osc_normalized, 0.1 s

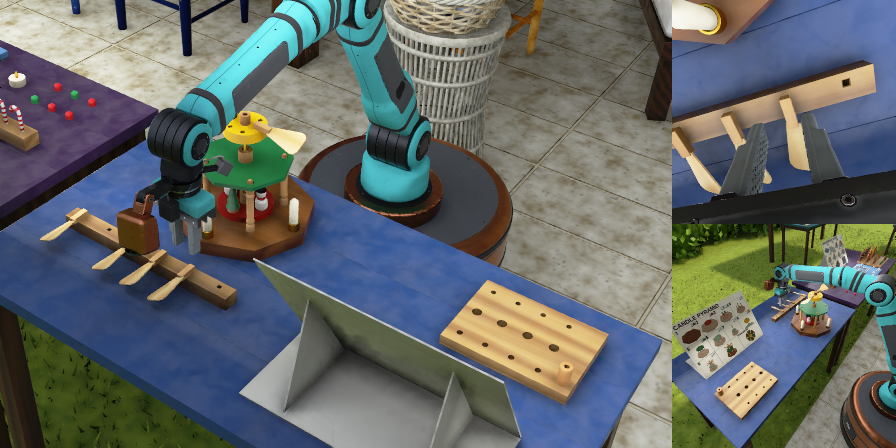R 918 33 98, 0 0 -100, 9 100 0, 30. Camera 1942 958 1230, -67 -40 -62, -54 84 5

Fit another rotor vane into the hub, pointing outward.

[0.006, 0.002, -0.025, 0.000, 0.000, 0.012, 0.45]
